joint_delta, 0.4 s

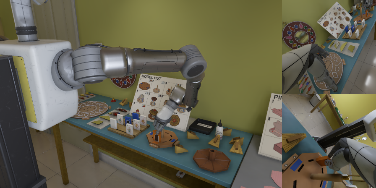R joints 76 54 -121 72 -33 74 0, 512 -270 77, -1 37 -93, -100 9 4, 0, tips 17 43 133, 17 63 135, 7 48 68, -11 47 60. L joints 99 100 -135 129 56 -13 31, 496 404 222, 0 -1 -100, -82 57 -1, 104, tips 9 10 133, 25 -112 135, 6 -113 135, -11 -113 131. Torso joints 774. Base. Camera -396 -705 650, 81 48 -33, 50 -86 -3

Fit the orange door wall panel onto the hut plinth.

R496497500497499497500500t504535481i507466481m500499500r500499500 L511497495500518493488500t500500500m500500500 T499 B500500500
